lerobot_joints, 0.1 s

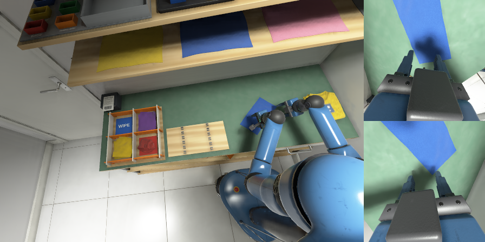R joints -11 1 99 6 -80 -93, 504 -112 74, 31 16 -94, 92 21 34, 56. L joints -29 -1 101 -11 -84 -48, 461 51 75, 34 3 -94, -92 -22 -34, 55. Torso joints 744. Base. Camera 113 432 1044, 39 6 -92, -10 -99 -11
{"right_j1.pos": -10.7, "right_j2.pos": 0.6, "right_j3.pos": 99.1, "right_j4.pos": 5.9, "right_j5.pos": -79.8, "right_j6.pos": -93.1, "right_grip.pos": 59, "left_j1.pos": -29.4, "left_j2.pos": -0.8, "left_j3.pos": 101.0, "left_j4.pos": -11.4, "left_j5.pos": -83.8, "left_j6.pos": -48.1, "left_grip.pos": 59, "t1.pos": 744.1, "forward.pos": 0.0, "left.pos": 0.0, "turn_left.pos": 0.0}

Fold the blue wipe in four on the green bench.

{"right_j1.pos": -13.0, "right_j2.pos": 2.6, "right_j3.pos": 98.1, "right_j4.pos": 3.1, "right_j5.pos": -84.6, "right_j6.pos": -83.4, "right_grip.pos": 64, "left_j1.pos": -24.2, "left_j2.pos": 2.4, "left_j3.pos": 98.7, "left_j4.pos": -4.6, "left_j5.pos": -85.8, "left_j6.pos": -60.4, "left_grip.pos": 64, "t1.pos": 744.1, "forward.pos": 0.0, "left.pos": -0.1, "turn_left.pos": 0.0}
